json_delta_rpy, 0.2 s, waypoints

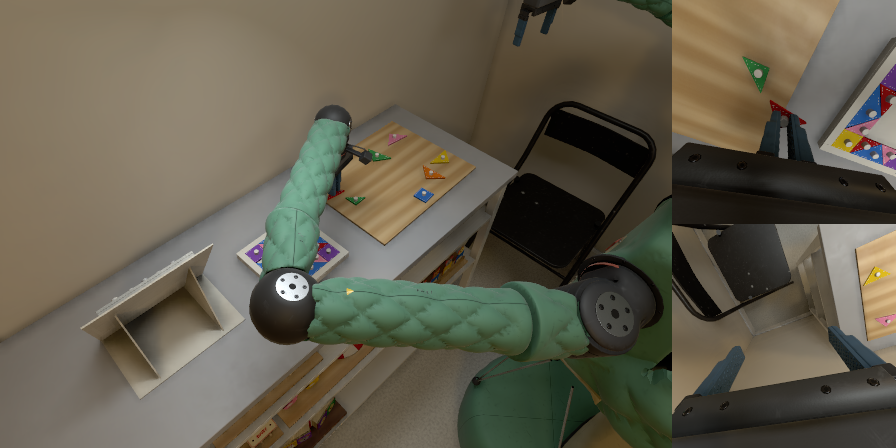R 698 -325 306, 0 0 -100, 0 100 0, 110. L 714 351 74, 0 0 -100, -36 93 0, 11. Camera 5 847 912, 54 -38 -75, -58 -81 -1

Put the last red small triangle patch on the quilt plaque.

{"right": {"position": {"x": 0.0, "y": 0.3, "z": 0.5}}, "left": {"position": {"x": -13.1, "y": 51.0, "z": -0.5}, "rotation": {"roll": 0.0, "pitch": 0.0, "yaw": -7.5}, "grip": 0.07}}
